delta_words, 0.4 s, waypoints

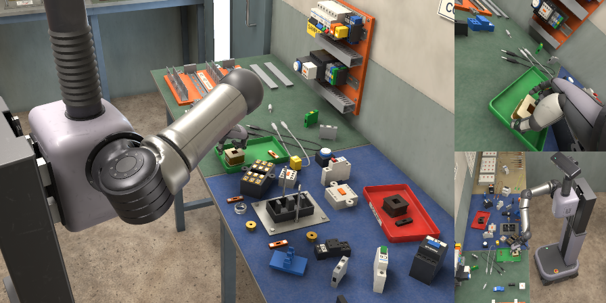R 13 756 1149, -10 97 21, 91 0 41, 41, tips 13 3 104, 12 76 105, 5 36 62, -8 34 55. Base. Camera 792, 0 55 83, 100 0 0

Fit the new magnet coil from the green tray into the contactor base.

R down 1 tipaway 0 close 7t500505500i500496500m500500500r500500500 B500500500
